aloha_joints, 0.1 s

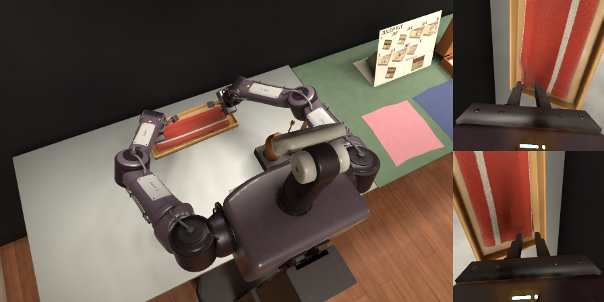R joints 75 13 -114 42 -38 -5 33, 708 -156 58, 43 2 -90, 90 3 43, 26. L joints 74 18 -110 48 -40 -11 35, 693 177 56, 43 2 -90, -90 -3 -43, 26. Torso joints 901. Base. Camera -71 264 1260, 41 -25 -88, -42 -90 6
[1.292, 0.309, -1.928, 0.841, -0.701, -0.190, 0.617, 0.24, 1.301, 0.222, -1.985, 0.727, -0.671, -0.090, 0.579, 0.23, 0.901, 0.000, 0.000, 0.000]

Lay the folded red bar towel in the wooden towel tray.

[1.399, 0.410, -1.937, 0.994, -0.764, -0.188, 0.654, 0.24, 1.407, 0.328, -1.982, 0.892, -0.731, -0.100, 0.607, 0.23, 0.900, 0.000, 0.000, 0.000]
